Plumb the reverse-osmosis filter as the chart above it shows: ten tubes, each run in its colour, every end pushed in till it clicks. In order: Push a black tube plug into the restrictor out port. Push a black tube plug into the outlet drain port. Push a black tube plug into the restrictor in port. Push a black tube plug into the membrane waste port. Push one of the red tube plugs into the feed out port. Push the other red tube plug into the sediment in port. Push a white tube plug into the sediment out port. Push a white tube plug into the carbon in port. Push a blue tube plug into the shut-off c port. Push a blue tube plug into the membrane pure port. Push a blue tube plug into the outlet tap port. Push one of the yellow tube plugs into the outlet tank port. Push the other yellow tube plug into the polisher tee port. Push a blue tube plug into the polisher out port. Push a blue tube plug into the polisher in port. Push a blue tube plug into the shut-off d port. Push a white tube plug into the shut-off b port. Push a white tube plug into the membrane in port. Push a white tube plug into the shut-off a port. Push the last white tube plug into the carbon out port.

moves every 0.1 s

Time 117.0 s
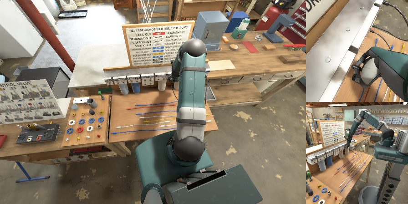C558 R535692431442575531581558510000t514535606i518557609m507545563e538568354 E482558

R498497510
R499497510
hold
hold
R500498504t503509495i502490494
R501498499t500501500i500499500
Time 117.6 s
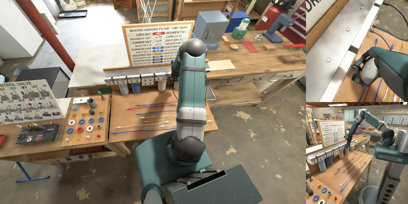C558 R535692430442575531581558510001t514535606i518557609m507545563e537567354 E482558

R501498496499498499500t500498500i500502500
R501499494496497499500t499496501i499504500
R501500492494497499500t500493499i499508499m500499503
R501500492494497499500t501493500i499507499m500500506
R501500493495497499500t503498500i500504499m500500506
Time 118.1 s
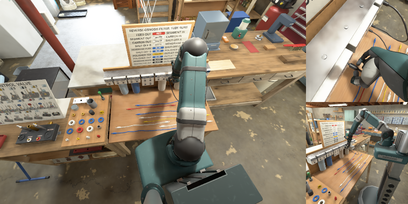C558 R535691427442577525581558510010t514529606i518564609m507544564e538566352 E482558

R501500493495497500500i500500499m500500506
Rm500500505
R500499498499499500500t501501500m500499504
Rm500500503
hold
Rt501504500i501495500
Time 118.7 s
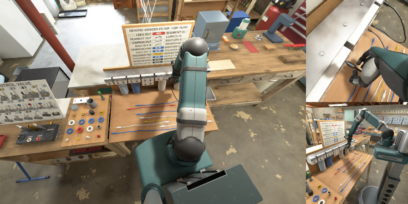C558 R536691424441579519581558510011t517529606i517565608m507544574e538566352 E482558

R500501501
R499502501t500504500i500495500
Ri500495500
Rt500502500i501495500
Rt500502500i501495500
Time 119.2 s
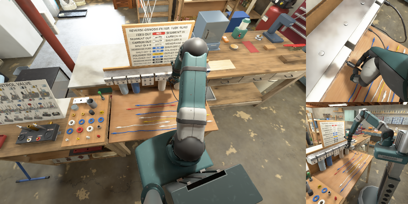C558 R535692425441579519581558510002t517534607i518558608m507544574e538566352 E482558

Rt500503500i500495500
Rt500503500i499500500
Rt500501500i500501500
Rt501504497i502494497m500500499
Rt500502498i501494498m500500498
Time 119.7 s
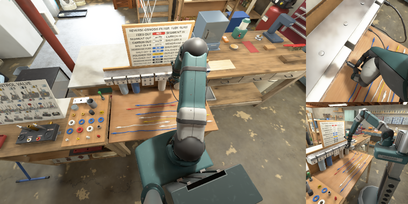C558 R535692425441579519581558510000t518536607i519556608m507544574e538566352 E482558

Rm500500497
Rt500503498i500494497
Rt501505498i501494497m500500497
R499499502m500500497
R499499505t501506497i501493496m500500497
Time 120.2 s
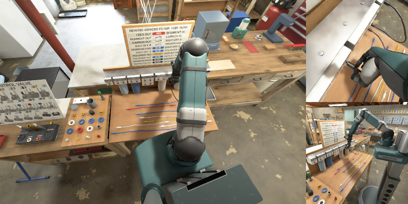C558 R535692425441579519581558510000t517536606i519554608m507544570e538566352 E482558

R499498507t501507497
R499497508i502492495
R500497510t502508496i502491495
R500497511i502490494
R499497511t502509495i502489493
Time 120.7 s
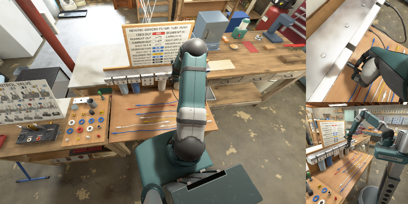C558 R535691426441579519581558509000t516536606i519555609m507544568e538567353 E482558

R499497509i502488493
Rt503510495m500500499
Ri503487492
Rt503511494i502486491
hold
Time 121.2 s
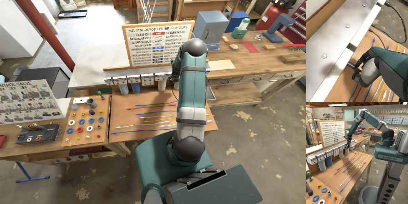C558 R535691427441579519581558509000t515537606i519556610m507544567e538567354 E482558

Rt504512493i503485490m500500499
R499497510
R499496511t504513493i504484489
hold
Rt504514492i504483488m500501499
hold
Rt504515491i504482487
Rm500500499
R500497508t504509494i503489491m500499501
R500497506t502497499i500503496m500498504
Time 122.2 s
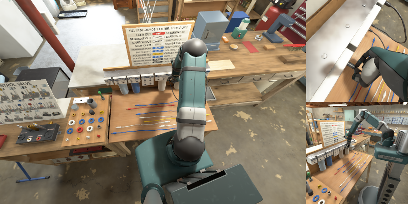C558 R535691427441579519581558509000t515537606i518556610m507545565e538567354 E482558

R500498503t502489501i499513498m500497506
R501498501t501487502i498514498m499500507
R503499496t501489502i499512500m499501506
R504496494t500495500i499505500
R507491492500502500500i500501500
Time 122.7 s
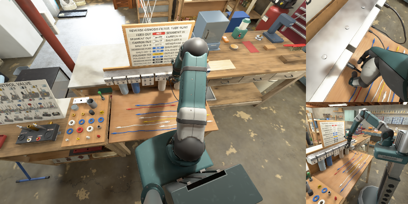C558 R536690426441579519581558510018t517524607i517571607m506543574e538566352 E482558

R510485487
R507481474501500499500i500499500
R498482461502496499500
R486488452505488497500
R475498450508480495500
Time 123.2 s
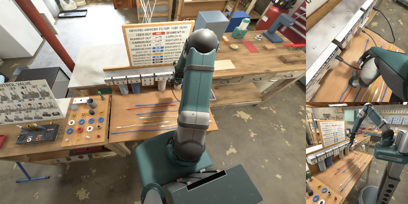C558 R537682411442579519581556516018t517524607i517570607m506544575e538553343 E482558

R462514461510474494500
R453528476510471493500
R447538490510470493500
R445542496511470493500
R444542497512470493500
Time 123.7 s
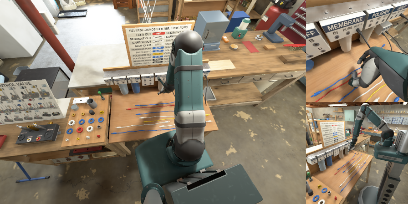C558 R514697398446584506567539564018t517524607i517570607m506544575e527559347 E482558

R444542497513470492500
R444542497513470492500
R446542498513472493500
R450538497513475493500
R455534497512478494500
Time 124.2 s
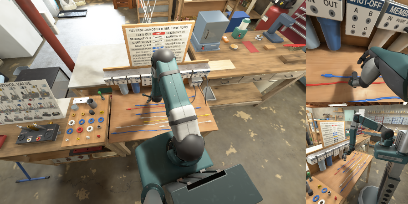C558 R488718396457590500529514595018t517524607i517570607m506544575e509580356 E482558

R462529497510481495500
R468524498508485496500
R475519499506490498500
R481514499503494499500
R489508499501497500500
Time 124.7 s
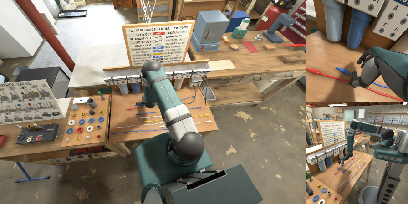C558 R474729396463593502506500600018t517524607i517570607m506544575e499594356 E482558

R494504499
hold
hold
hold
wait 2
R494507501500498499500t501505500i501495500
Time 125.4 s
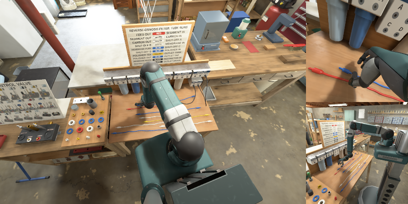C558 R472730395463593501505500600018t517524607i517570607m506544575e498595356 E482558

R488515501500496499500
R485522500500496499500
R486524500500496499500i500495500
R492521500t500501500
R497516500t499497500i500495500
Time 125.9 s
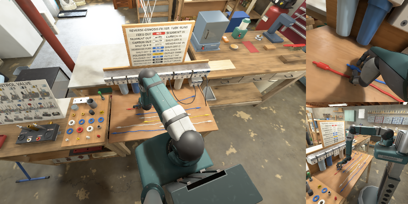C558 R466741396465594499499500600010t518529607i518563608m506543574e495605356 E482558

R500509500i500495500
Ri501495500
Ri501495500
Rt500498501i501495500
Ri500495500
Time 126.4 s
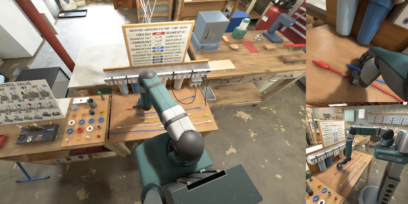C558 R466742396464593499499500600008t517527606i519556608m506543574e494607356 E482558

Ri500495500
Ri500495500
Rt500499501i500499500
Rt501507499i502493496m500500498
Rt502514495i503487490m500500497
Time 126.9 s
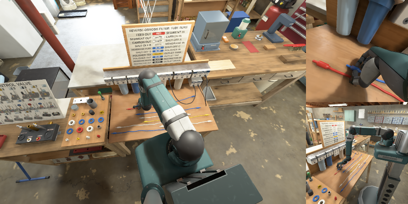C558 R466742396465593499499501600005t517529606i520552608m506543573e494607356 E482558

Rt502519492i503483487
Rt502519491i503482487m500500497
Rt502518490i504480486m500500497
Rt502518489m500500497
Rt502518489i505479484m500500497
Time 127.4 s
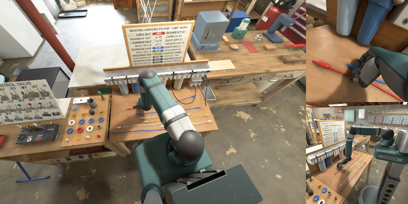C558 R466742396464593499499500600002t518532607i519554609m506544569e494607356 E482558

hold
Rt501518489m500500497
hold
Rm500500497
hold
R497496500500499500500
R490488500500498500500m500501498
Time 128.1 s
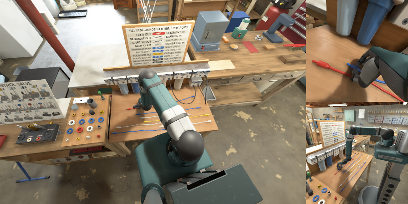C558 R466741396465594499498500600001t518533607i519554609m506544564e494606356 E482558

R475486498500497502500
R459490495500495503500
R449495493500494504500
R444498493500494505500
R443498493500495506500
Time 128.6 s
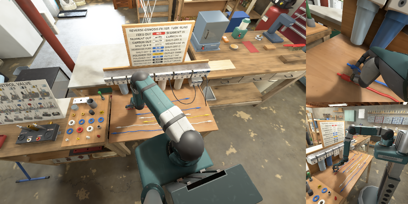C558 R446737394460592496490500599002t518533607i519554610m506545563e485605350 E482558

R443498492499496506500
R446499492499496506500
R450502493499496505500
R464507495
R480512497500499502500
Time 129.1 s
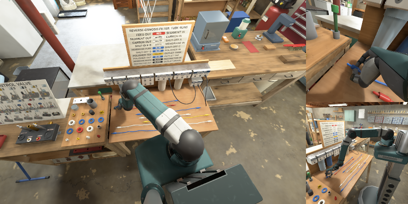C558 R420738390453588492483500599002t518533607i519554610m506545563e475611342 E482558

R493512499500500502500
R497507499
R499502500
hold
hold
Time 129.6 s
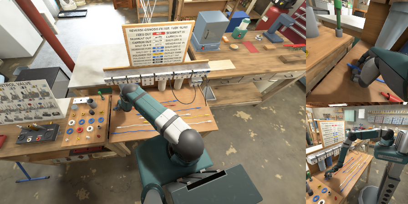C558 R418741390452587492483500599002t518533607i519554610m506545563e474616342 E482558

hold
hold
hold
R500499500t501516492i504482487
R500498500t500506497i501492496
R500498500t500499500i500501500
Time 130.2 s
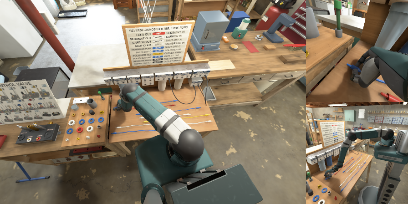C558 R418740390452587492483500599002t518533608i518554610m506545563e474615342 E482558

R500496499t500497500i500503500
R500489499t500495500i499504499
R500479500t499487499i498517497m500499505
R503468500500499499500t499490498i499515498m500499506
R509465499500499498500t499496499i499510499m500500506
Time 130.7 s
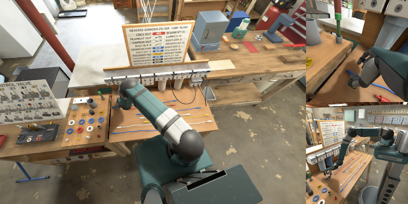C558 R419730390452588492483500598022t517521607i517571608m506544567e474607342 E482558

R525477497500501498500t500502499m500500506
R540493496500503497500t500503500i500499500m500500506
R549504495500504497500
R550507494500504497500
R547507494501504497500
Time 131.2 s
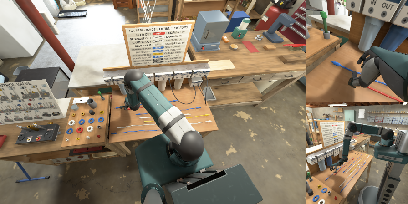C558 R440728388456590495488500599019t517523606i517570608m506544574e480597346 E482558

R542506496500504497500
R533505497500504498500
R523504498500503499500
R513503499
R506501500
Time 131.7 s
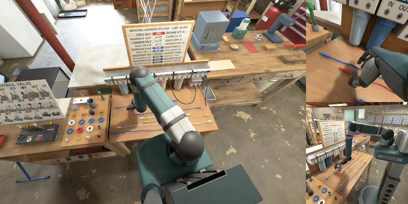C558 R453730386458591497493500600019t517523606i517570608m506544574e486597350 E482558

R502500501
hold
hold
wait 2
R493507500500499500500t500504500i500495500
R486514499500497499500
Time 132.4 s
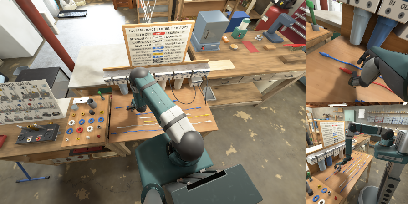C558 R451732386458591497492500600016t517525606i517568608m506544574e486598350 E482558

R483521499500496498500i500495500
R485523499500496498500t501502500i501494500
R491521500500497499500t501502500i501494500
R496516500t500502500i501494500
R499508500t500503500i501494500
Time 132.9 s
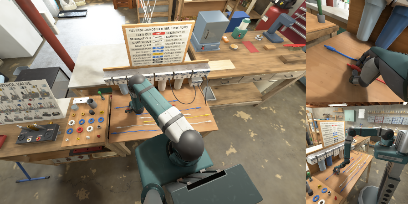C558 R446742386460592495487500599008t518529607i518561608m506544574e483608349 E482558

Rt500504500i501494500
Rt500504500
Rt500504500i500499499
Rt500502499i500495497
Rt501509495i502488493m500500498
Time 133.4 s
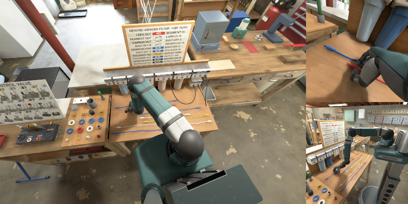C558 R446742387460592495487499599003t518533607i518558608m506544574e483608349 E482558

Rt502516491i504482489m500500497
Rt502517490i504481488m500500497
Rt502517490m500500497
Rm500500497
Rt502517490i504481488m500500497
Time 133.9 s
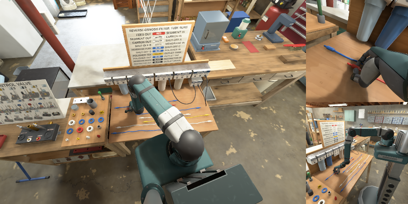C558 R446742387460592495487499599001t518535606i518557608m506544569e483608349 E482558

R500495498m500500497
R500484498498501501500
R498477499496505503500t502518489i504480487m500500497
R496476501492509505500
R491475501488513507500i504481487m500500497
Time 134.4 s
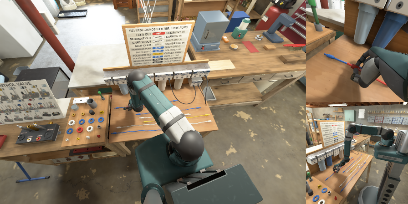C558 R445733386455589492496507600001t518534606i519556609m506544565e483600348 E482558

R485473501485516508500
R480468502483519510500
R477465502482522510500m500501499
R475463502481524510500
R473462501480525509500
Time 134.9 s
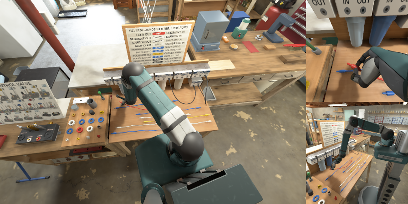C558 R433715387436576487528539588001t518534606i519556608m506545563e481585343 E482558

R473461501480526508500
R472460500481526507500
R472460500482527506500
R471460501482528505500
R472465507483528504500
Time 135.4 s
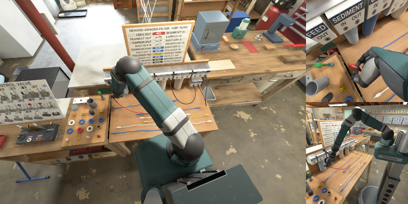C558 R418694388424565499556567549001t517534606i519556608m506545563e479572335 E482558

R473471514485528503500
R478482520487526502500
R484493524489523501500
R490502523492520500500
R495506521494516500500
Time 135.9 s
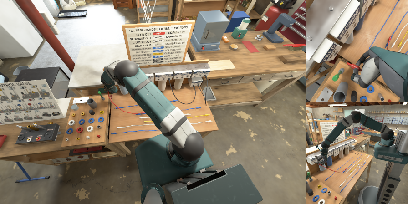C558 R410689398425564517566574511001t517534606i519556608m506545563e477577335 E482558

R497507519496511500500
R498507518499506500500
R499505514500503501500
R500503508
hold
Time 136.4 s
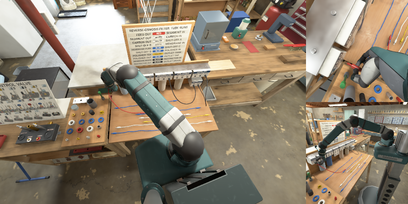C558 R409692406427565523567575501001t517534606i519556608m506545563e476584338 E482558

R500499500500500500500
R500499500
hold
hold
R500500504501499501500
R500500507503498501500
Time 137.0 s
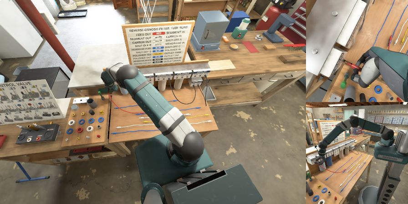C558 R409691407427564523566575502001t517534606i519556608m506545563e476585339 E482558

R501500508503498502500
R501500508503499502500
R500500508
R499500508
R499500508
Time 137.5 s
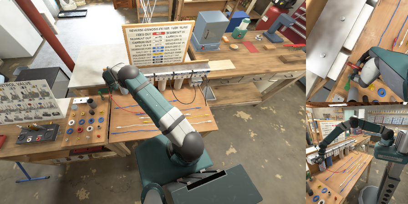C558 R408691411425562524565576506001t517534606i519556608m506545563e477586340 E482558

R500500507
R500499505
hold
hold
R500499503500501501500
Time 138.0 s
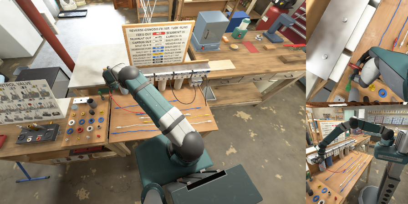C558 R409692413425562524565576506001t517534606i519556608m506545563e477588341 E482558

hold
hold
hold
hold
R500500500
hold
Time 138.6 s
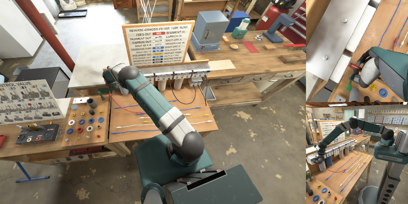C558 R408692413425562525565576505001t517534606i519556608m506545563e477588341 E482558

R500499502
R500498504500500500500
R499498506
R498497507
R497496508
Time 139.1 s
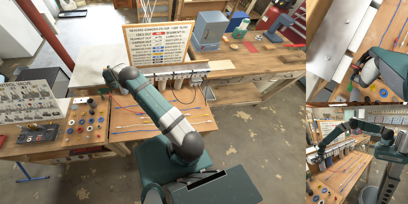C558 R408691414426562525565576505001t516535606i518556609m506545563e477589341 E482558

R497496509
R497495511
R496495512501501501500
R496495510
R497494508
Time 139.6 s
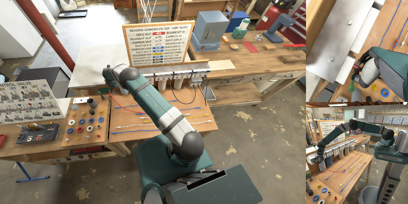C558 R408691416426562526565576504001t515535606i518557609m506545563e477591342 E482558

hold
hold
R498496506t503512494i503486492
R499497504t501503499i501496499
R500498502t500498500i500501500
R500499501500499500500t500496500i500503500
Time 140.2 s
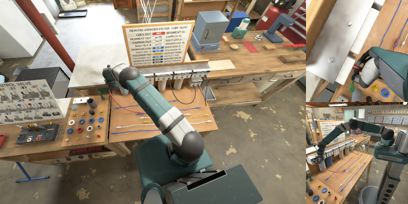C558 R408691416425561526564576504002t515535606i518558610m506545563e477590342 E482558

R500499498t500494500i499508499m500500501
R502497495t500487501i498515498m500499505
R508492490t501491501i498511498m500498507
R515488486i499506499m500498508
R519485479501497500500t502499500m500500506
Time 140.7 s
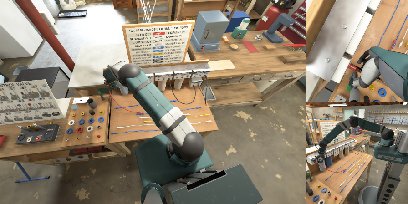C558 R411688412425561526565576505020t516523607i517572607m506543570e479583340 E482558

R520486472502493499500i500499500m500501504
R518487468504486498500
R517490468507479496500
R519493468509473495500m500500501
R524498467511470494500
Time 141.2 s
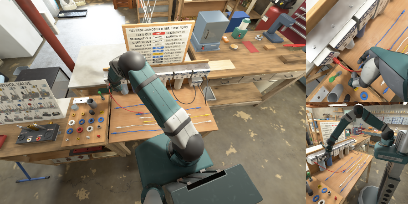C558 R421682396423563510563572531020t517522607i517571607m506544574e484565334 E482558

R531508470512470493500
R537518475513470492500
R539528484514470491500
R539533492515470490500
R539536495516471489500
